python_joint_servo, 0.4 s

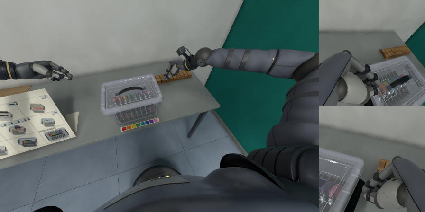R joints 101 58 -110 104 85 -31 57, 585 -172 234, -4 54 -84, 100 6 0, 0, tips 15 41 125, 24 50 126, 6 53 126, -10 40 66, -22 39 60. L joints 67 64 -54 83 124 -66 23, 569 273 336, -26 -81 -52, -96 20 17, 0, tips 15 -42 124, 23 -50 125, 6 -50 125, -10 -41 60, -21 -40 55. Torso joints 684. Base. Camera 121 -17 626, 57 -14 -81, -24 -97 0
right.servo_j([1.765, 1.012, -1.928, 1.815, 1.488, -0.535, 1.003])
right.gripper.move(0.000)
right.move_thumb(0.015, 0.041, 0.125)
right.move_index(0.024, 0.050, 0.126)
right.move_middle(0.006, 0.053, 0.126)
right.move_ring(-0.010, 0.040, 0.066)
right.move_little(-0.022, 0.039, 0.060)
left.servo_j([1.170, 1.120, -0.940, 1.446, 2.169, -1.146, 0.400])
left.gripper.move(0.000)
left.move_thumb(0.015, -0.042, 0.124)
left.move_index(0.023, -0.050, 0.125)
left.move_middle(0.006, -0.050, 0.125)
left.move_ring(-0.010, -0.041, 0.060)
left.move_little(-0.021, -0.040, 0.055)
torso.move(0.684)
base.move(0.000, 0.000, 0.000)

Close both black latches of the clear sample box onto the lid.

right.servo_j([1.401, 1.115, -1.672, 1.668, 2.146, -0.398, 0.317])
right.move_thumb(0.015, 0.052, 0.121)
right.move_index(0.023, 0.046, 0.123)
right.move_middle(0.006, 0.049, 0.123)
right.move_ring(-0.010, 0.040, 0.063)
right.move_little(-0.021, 0.040, 0.056)
left.servo_j([1.170, 1.120, -0.940, 1.445, 2.169, -1.146, 0.399])
left.move_thumb(0.015, -0.045, 0.123)
left.move_index(0.023, -0.048, 0.125)
left.move_middle(0.006, -0.048, 0.125)
left.move_little(-0.021, -0.040, 0.054)
